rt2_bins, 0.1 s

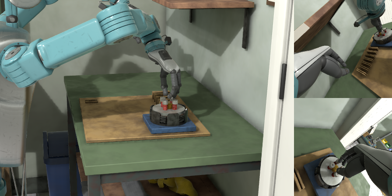R 567 -298 122, 0 0 -100, 14 -99 0, 17, tips 15 31 124, 24 63 126, 6 63 125. L 622 25 236, 13 -12 -98, -73 66 -18, 1, tips 16 -35 124, 16 -59 125, 7 -43 74. Base. Camera -154 -1614 561, 42 86 -29, 90 -44 1

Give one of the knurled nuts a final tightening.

0 125 132 128 128 128 139 210 128 128 128 128 128 128 128 128 128 128 128 128 128 128 128 251 128 128 128 128 128 128 128 128 128 128 128 128
